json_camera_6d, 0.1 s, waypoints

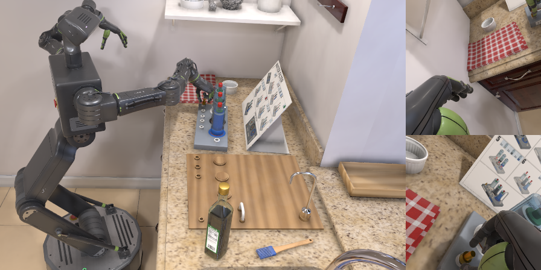R 10 -175 1937, -5 79 61, 100 3 5, 15, tips 15 26 125, 15 68 125, 6 44 74, -10 41 65, -22 39 59. L -454 -453 1958, -6 82 56, -92 18 -36, 96, tips 15 12 123, 21 -106 124, 4 -106 125, -13 -107 122, -28 -104 102. Base. Camera 1022, 7 -82 -57
{"right": {"position": [0.010, -0.175, 1.937], "rotation": [-0.026, -0.613, 0.790, 0.998, 0.027, 0.055], "gripper": 0.015, "thumb": [0.015, 0.026, 0.125], "index": [0.015, 0.068, 0.125], "middle": [0.006, 0.044, 0.074], "ring": [-0.010, 0.041, 0.065], "little": [-0.022, 0.039, 0.059]}, "left": {"position": [-0.454, -0.453, 1.958], "rotation": [0.397, 0.539, -0.743, -0.916, 0.178, -0.360], "gripper": 0.096, "thumb": [0.015, 0.012, 0.123], "index": [0.021, -0.106, 0.124], "middle": [0.004, -0.106, 0.125], "ring": [-0.013, -0.107, 0.122], "little": [-0.028, -0.104, 0.102]}, "base": [0.000, 0.000, 0.000]}

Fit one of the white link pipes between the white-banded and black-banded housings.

{"right": {"position": [0.010, -0.195, 1.921], "rotation": [-0.026, -0.613, 0.790, 0.998, 0.026, 0.054], "gripper": 0.015, "thumb": [0.015, 0.026, 0.125], "index": [0.015, 0.068, 0.125], "middle": [0.006, 0.043, 0.074], "ring": [-0.010, 0.040, 0.065], "little": [-0.021, 0.040, 0.060]}, "left": {"position": [-0.454, -0.453, 1.958], "rotation": [0.394, 0.546, -0.740, -0.917, 0.173, -0.360], "gripper": 0.096, "thumb": [0.015, 0.012, 0.123], "index": [0.021, -0.106, 0.124], "middle": [0.004, -0.106, 0.125], "ring": [-0.013, -0.107, 0.122], "little": [-0.028, -0.104, 0.102]}, "base": [0.000, 0.000, 0.000]}
